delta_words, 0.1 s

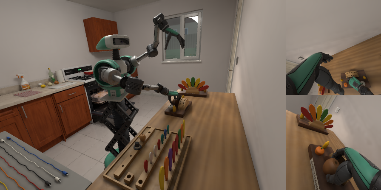R 247 455 1069, 29 95 11, 92 -31 26, 50, tips 15 12 124, 24 76 125, 7 77 126, -10 43 56, -22 42 51. L 222 9 1007, 0 100 0, -97 0 24, 96, tips 15 12 123, 21 -106 124, 4 -106 125, -13 -107 122, -28 -104 102. Base. Camera 1402, -3 33 94, 100 8 0

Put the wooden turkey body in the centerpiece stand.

R down 3 tipaway 0 close 15t501518498i499492499m500492498r500500500l500500500 L left 1 B500500500
